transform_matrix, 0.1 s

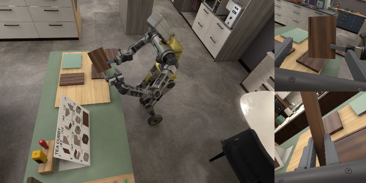R 549 -46 1021, 99 2 -12, -3 -92 -39, 16. L 574 198 1136, 25 -97 -7, -97 -25 0, 100. Base. Camera 737 1092 2019, -27 -58 -77, -95 30 11
right matrix: 0.120 -0.027 0.992 0.549 -0.392 -0.920 0.023 -0.046 0.912 -0.392 -0.121 1.021; gripper: 0.016
left matrix: 0.016 -0.968 0.252 0.574 -0.069 -0.252 -0.965 0.198 0.997 -0.002 -0.071 1.136; gripper: 0.100
base: 0.000 0.000 0.000

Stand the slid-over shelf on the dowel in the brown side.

right matrix: 0.019 -0.046 0.999 0.549 -0.272 -0.961 -0.039 -0.079 0.962 -0.271 -0.031 1.027; gripper: 0.000
left matrix: 0.016 -0.968 0.252 0.573 -0.069 -0.252 -0.965 0.198 0.997 -0.002 -0.071 1.136
